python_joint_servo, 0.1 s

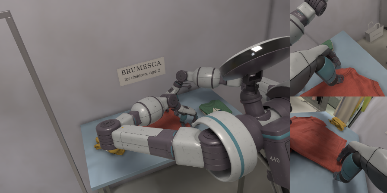R joints 99 28 -76 69 101 -63 -52, 848 -34 41, 0 1 -100, 11 99 1, 44, tips 22 26 153, 30 90 154, 6 90 154. L joints 107 40 -94 110 97 -50 -32, 597 -20 55, -1 1 -100, 9 100 1, 40, tips 21 -28 153, 30 -88 155, 6 -88 155. Torso joints 422. Base. Camera -385 609 1030, 80 -30 -53, -42 -90 -13
right.servo_j([1.731, 0.488, -1.322, 1.202, 1.770, -1.096, -0.910])
right.gripper.move(0.044)
right.move_thumb(0.022, 0.026, 0.153)
right.move_index(0.030, 0.090, 0.154)
right.move_middle(0.006, 0.090, 0.154)
left.servo_j([1.876, 0.704, -1.647, 1.925, 1.691, -0.866, -0.556])
left.gripper.move(0.040)
left.move_thumb(0.021, -0.028, 0.153)
left.move_index(0.030, -0.088, 0.155)
left.move_middle(0.006, -0.088, 0.155)
torso.move(0.422)
base.move(0.000, 0.000, 0.000)

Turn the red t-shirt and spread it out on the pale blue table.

right.servo_j([1.721, 0.486, -1.331, 1.197, 1.771, -1.081, -0.920])
right.gripper.move(0.045)
right.move_thumb(0.022, 0.025, 0.153)
left.servo_j([1.857, 0.698, -1.654, 1.916, 1.672, -0.852, -0.562])
left.gripper.move(0.039)
torso.move(0.421)
